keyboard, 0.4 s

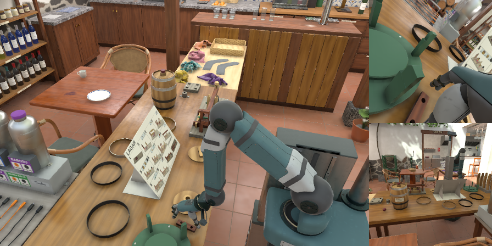R 10 1006 709, 0 100 0, -89 0 46, 96, tips 15 -12 123, 21 103 125, 4 106 125. Base. Camera 1049, 0 57 82, 100 0 0

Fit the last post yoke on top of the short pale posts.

> d3 f28 s2
